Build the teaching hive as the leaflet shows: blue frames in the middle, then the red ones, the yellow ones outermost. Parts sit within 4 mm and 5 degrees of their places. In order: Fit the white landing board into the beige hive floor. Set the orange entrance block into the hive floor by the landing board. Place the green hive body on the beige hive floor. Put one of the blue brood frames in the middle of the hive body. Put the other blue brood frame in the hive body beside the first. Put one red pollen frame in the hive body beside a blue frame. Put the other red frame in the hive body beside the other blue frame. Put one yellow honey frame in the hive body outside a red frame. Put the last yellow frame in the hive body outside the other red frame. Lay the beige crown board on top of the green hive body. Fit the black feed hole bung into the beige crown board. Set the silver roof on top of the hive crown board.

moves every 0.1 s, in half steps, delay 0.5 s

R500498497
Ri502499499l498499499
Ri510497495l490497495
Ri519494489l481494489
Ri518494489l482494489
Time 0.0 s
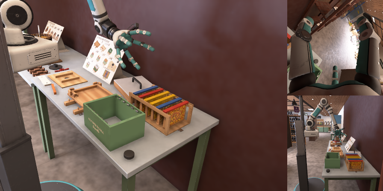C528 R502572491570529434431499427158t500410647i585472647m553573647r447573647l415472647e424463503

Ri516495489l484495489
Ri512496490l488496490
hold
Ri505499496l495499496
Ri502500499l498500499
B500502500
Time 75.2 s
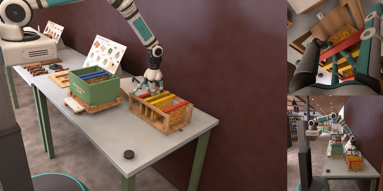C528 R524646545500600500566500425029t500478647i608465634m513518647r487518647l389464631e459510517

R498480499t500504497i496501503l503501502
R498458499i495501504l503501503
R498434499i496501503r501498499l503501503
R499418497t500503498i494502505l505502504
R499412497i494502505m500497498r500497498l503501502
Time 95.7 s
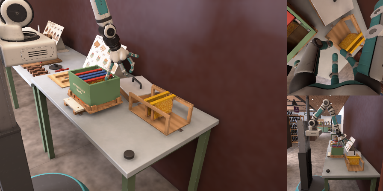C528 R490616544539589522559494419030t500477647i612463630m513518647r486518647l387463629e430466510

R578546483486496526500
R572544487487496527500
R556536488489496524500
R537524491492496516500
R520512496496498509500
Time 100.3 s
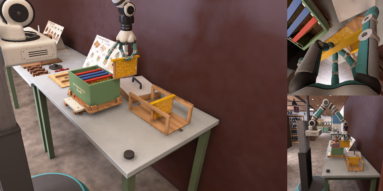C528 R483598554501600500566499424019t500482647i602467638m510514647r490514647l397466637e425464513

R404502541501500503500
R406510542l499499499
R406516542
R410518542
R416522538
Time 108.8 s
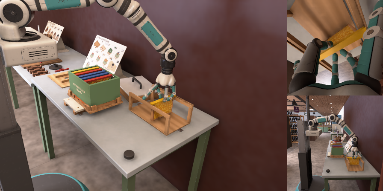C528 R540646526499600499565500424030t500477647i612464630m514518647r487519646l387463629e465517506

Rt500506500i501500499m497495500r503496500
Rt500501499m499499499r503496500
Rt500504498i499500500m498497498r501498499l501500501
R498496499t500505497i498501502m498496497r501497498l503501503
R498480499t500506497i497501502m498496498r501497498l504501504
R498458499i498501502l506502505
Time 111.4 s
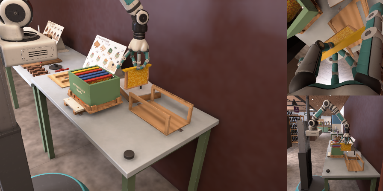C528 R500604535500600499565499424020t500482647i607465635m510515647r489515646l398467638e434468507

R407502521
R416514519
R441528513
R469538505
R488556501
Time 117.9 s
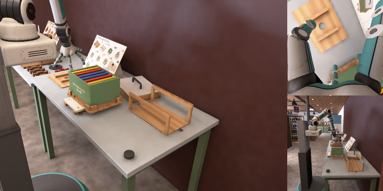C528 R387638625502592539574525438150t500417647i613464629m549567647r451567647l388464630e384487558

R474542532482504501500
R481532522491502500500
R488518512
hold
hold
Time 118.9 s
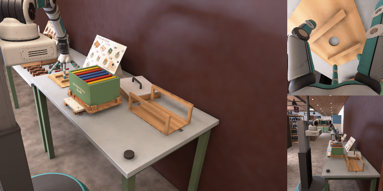C528 R371665645500600500567500425150t500417647i613464629m549567647r452567647l388464630e376530572

R501524498
R499520497
R499514497
R499506497
hold
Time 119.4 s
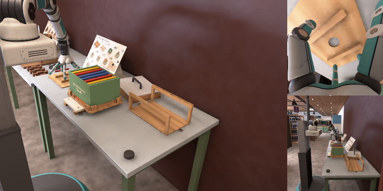C528 R371668645500600500567500426150t500417647i613464629m549567647r452567647l388464630e376533572

hold
Rt500502500m500499500r500499500
Rt500505500m498496500r502497500
hold
Rt500504500m498497500r502497500
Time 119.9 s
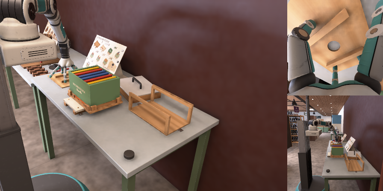C528 R371673645500600500567500426150t500417647i613464629m549567647r452567647l388464630e376538572

Rm497497500r502497500
Rt500502500m497497500r502497500
Rt500502500r502497500
Rt500502500m501500500r502497500
Rt500503500m501501500r499501500
Rt500503500
Rt500501500i499500501m499498500r501498500
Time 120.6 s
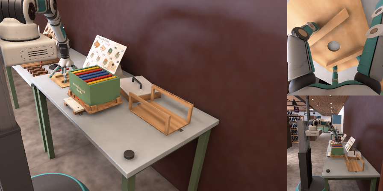C528 R371673645500600500567500426138t500423647i613464629m545562647r455562647l388464630e376538572

Rt500507501i496501503m495492501r507491501l503501503
Rt500515501i494502505m490486501r510486501l506502505
Rt500518501i494502505m490486502r510486502
R501494498t500519500i494502505m491486501r508486501l506502505
R502478496i494502505m493486501l506502505
R504458491t500520500i494502505m495486500r506486500l506502504
R514432480i494502504r505486500l506502504
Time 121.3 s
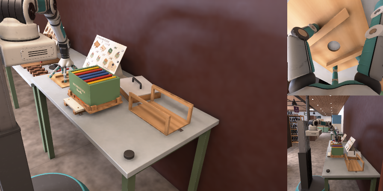C528 R371673645500600500567500426133t500426647i611464631m544561647r457560647l389464631e376538572

R524414467t500519500i494502504m496485500l507502504
R532406460i493502504m496485501l507502504
R534406456i493502504r504485501l507502504
R534408454t500519500i494502503m496485501r503485501l507502504
R535408452500502500500i495502503l506502503
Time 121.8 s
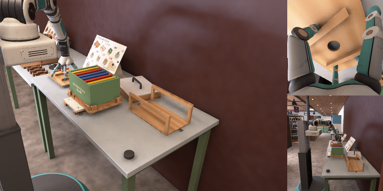C528 R372667644500600500567500426129t500427647i603467638m541559647r459559647l398467638e376533572

R539412450
R542416447i496501502m497485500r503485500
R547424440
R553432434i499500500m498485500r502485500
R558444428
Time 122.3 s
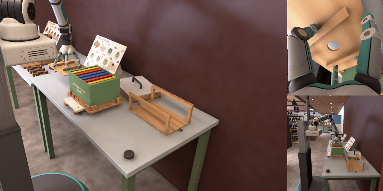C528 R381643633500600501567501426129t500426647i593470643m541559647r459559647l408470643e380505567

R561454425
R565466422i499500500m499485501r501486501
R566478420498502499500
R566488418
R566494418m500485500r500485500
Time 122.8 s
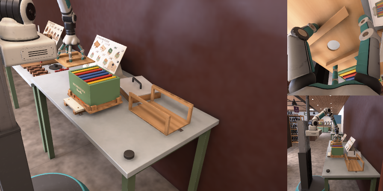C528 R393623617500600501567501426128t500425647i589471645m541558647r459558647l411471645e387482554

R566500418
R566506418
R566508418
R565510418i501500500m501485500r499485500
R563510421
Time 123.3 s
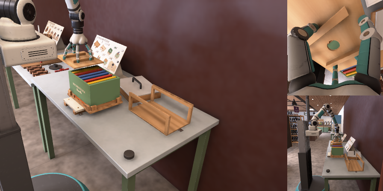C528 R412617595500600501566501425128t500425647i588471645m541558647r459558647l411471645e396470541

R560510428
R546510444
R528510462m502484500r498485500
R513506482
R503500493
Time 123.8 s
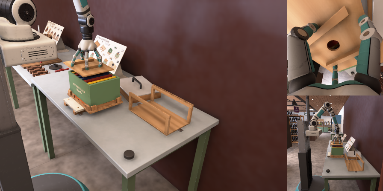C528 R430620573500600501566501425128t500425647i589471645m542557647r458557647l411471645e407466533

hold
hold
hold
Rm503484500r497485500
hold
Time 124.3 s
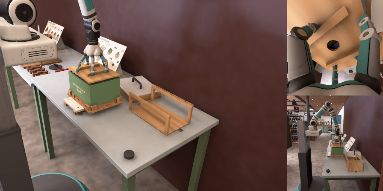C528 R439623563500600500566500425128t500425647i589471645m542557647r458557647l411471645e414467529

hold
R500500500500502500500
R500504500m503485500r496485500
R501508498
R499508497
R499508497
R499508497500500500500t500516501m498492500r502492500
R500504496t500505501m501496500r499496500
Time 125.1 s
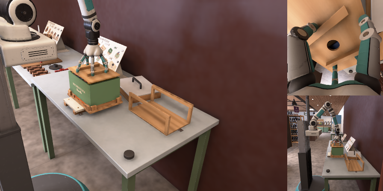C528 R439623563500600500565500424129t500424646i589471645m543556647r458557647l411471645e414467529

Rt500499500m501500500r500501500
Rm501500500r499500500
Rm501501500r499501500
Rt500500501m501501500
Rt500498500m503503500r497503500
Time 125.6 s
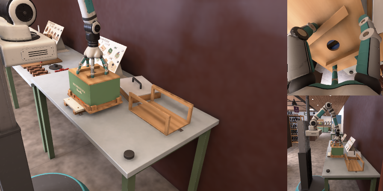C528 R439626563500600500565500424129t500424646i589471645m543557647r457557647l411471645e416469531

Rt500494500i508497496m505507500r495507500l492497496
Ri515495491l487496492
Rt500497500i515495491m503505500r497505500l487496492
Rt500501500i513496491l487496491
Rt500502500i510497492m500502499r500502499l491497493
Ri508498493l493498495
Ri505498495l495498496
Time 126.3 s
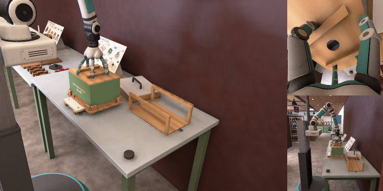C528 R439626563500600500565500424138t500420647i591471645m545561647r455561647l410471644e416469531

Ri503499497
R501496498l497499497
R502480496
R504462491501504498500t500502500m499498500r501498500l498499498
R512462468503510497500t500506500m497495500r503495500
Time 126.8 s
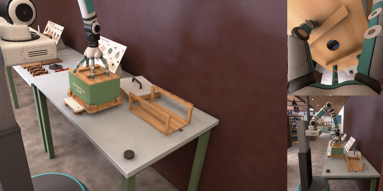C528 R439626563500600500565500424147t500418646i610465632m548566647r452566647l392465633e416469531

R524472447506518496500t500509500m495492500r505492500
R538480427507528494500t500510500m494491500r506491500
R548484414507534494500t500508500m493491500r507491500
R548486410504536495500t500506500m493491500r507491500
R548490410504536495500t500505500m493490500r507490500
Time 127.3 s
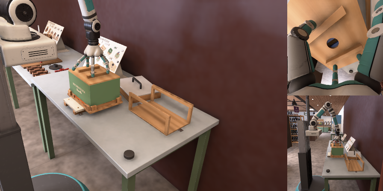C528 R439622562501600500564500423147t500418646i612464629m548566646r452566646l388464629e414466528

R546498409503536495500t500506500m493490500r507490500
R546504411503536495500t500507500m493490500r507490500
R545510413503536495500t500508500m493490500r507490500
R543516412503536493500t500508500m493490500r507490500
R540524413505536489500t500508500m493491500r507490500
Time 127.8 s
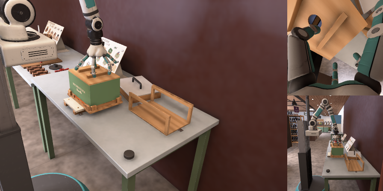C528 R450616543506600505542502409119t500431646i612464629m539554646r461554646l387463629e417460514

R539530415504534486500t500509500m493491500r507491500
R539534415505534485500t500510500m497496500r503496500
R539538412506532483500t500511500m497497500r503496500
R535542415505532480500t500511500m498498500
R535544419504532478500t500501500m499499500r501499500
